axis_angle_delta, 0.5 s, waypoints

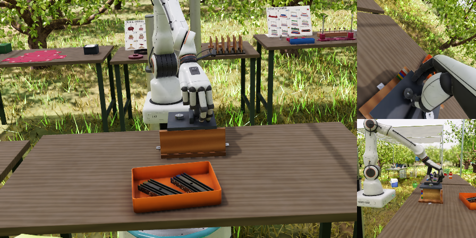R 551 158 142, 1 0 -100, 97 26 1, 41, tips 12 38 175, 34 100 179, 9 100 178, -14 57 94, -30 55 85. Base. Camera 2033 119 667, -94 -3 -34, -2 100 -5

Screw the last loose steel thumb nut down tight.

position: -2.6 0.4 0.2; rotation: 0.27 0.91 -0.33 0.7; gripper: 4.4; thumb: 1.0 -0.4 0.2; index: -0.1 -0.2 0.0; middle: 0.0 -0.2 0.0; ring: 0.0 0.0 0.0; little: 0.0 0.0 0.0
base: 0.0 0.0 0.0
